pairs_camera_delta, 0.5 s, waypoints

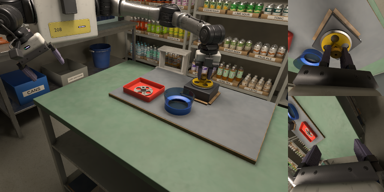R -324 -93 656, 41 72 56, -83 55 -10, 94. L 260 -90 851, -2 86 51, 99 10 -13, 28. Base. Camera 468, 2 -86 -51

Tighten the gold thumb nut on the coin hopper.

R: position x=+0 y=+0 z=+0 | L: position x=+0 y=-1 z=+0 rotation rx=-1.4 ry=+51.2 rz=+30.7 grip=-7 | base forward=+0 left=+0 turn_left=+0.0
